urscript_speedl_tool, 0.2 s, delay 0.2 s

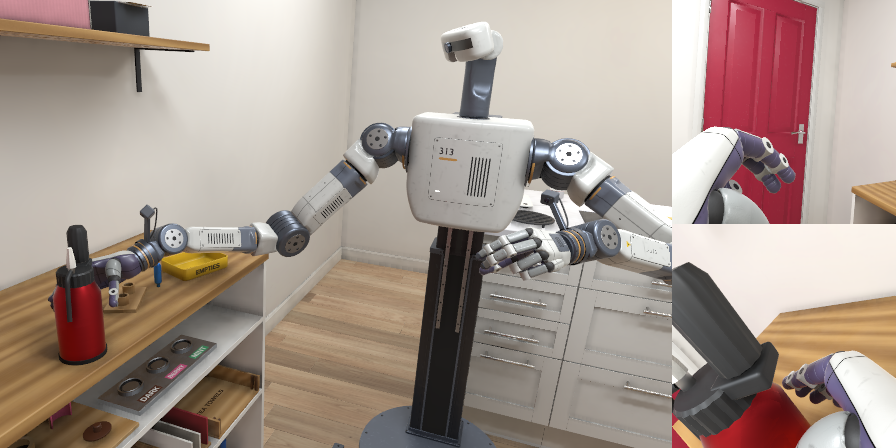R -457 444 867, 2 39 -92, -100 0 -2, 96, tips 15 -9 124, 21 101 126, 4 103 125, -12 104 122, -28 102 103. L 267 291 770, -87 49 -2, 30 57 77, 50, tips 15 -13 124, 24 -78 125, 6 -79 125, -10 -40 67, -22 -39 60. Base. Camera 546, 2 29 96, 100 -6 0

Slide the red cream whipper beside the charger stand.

speedl(in_tool([0.000, 0.000, 0.042, 0.00, 0.00, 0.00]), a=5) # right
rq_move(58) # right
set_thumb([0.000, 0.046, 0.001]) # right
set_index([0.000, -0.026, 0.001]) # right
set_middle([0.000, -0.047, 0.000]) # right
set_ring([0.000, -0.047, 0.000]) # right
set_little([0.000, -0.028, 0.010]) # right
speedl(in_tool([-0.033, -0.049, -0.044, -0.58, -0.76, 0.85]), a=5) # left
rq_move(146) # left
set_thumb([0.002, -0.020, 0.000]) # left
set_index([-0.003, 0.006, 0.002]) # left
set_middle([0.000, 0.000, 0.000]) # left
set_ring([0.000, 0.003, -0.006]) # left
set_little([0.002, 0.002, -0.005]) # left
set_base([0.000, 0.000, 0.00])
